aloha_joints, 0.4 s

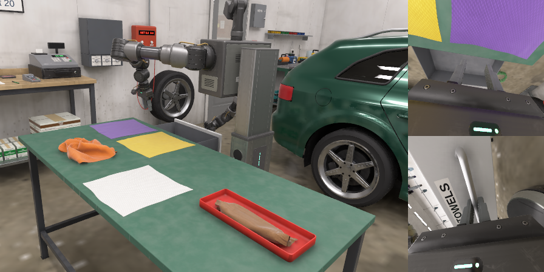R joints 45 25 -113 37 18 64 -37, 487 -168 692, -4 94 -34, 2 -34 -94, 12. L joints 94 38 -111 101 -59 4 62, 528 236 926, 3 -21 -98, 100 0 3, 42. Torso joints 783. Base. Camera -1121 1257 1389, 70 -64 -31, -66 -75 5
[1.649, 0.667, -1.945, 1.767, -1.038, 0.066, 1.089, 0.38, 0.779, 0.436, -1.978, 0.644, 0.306, 1.119, -0.640, 0.11, 0.783, 0.000, 0.000, 0.000]

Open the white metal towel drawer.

[1.649, 0.668, -1.945, 1.766, -1.038, 0.066, 1.088, 0.38, 0.782, 0.441, -1.980, 0.651, 0.301, 1.109, -0.634, 0.31, 0.783, 0.000, 0.000, -0.001]
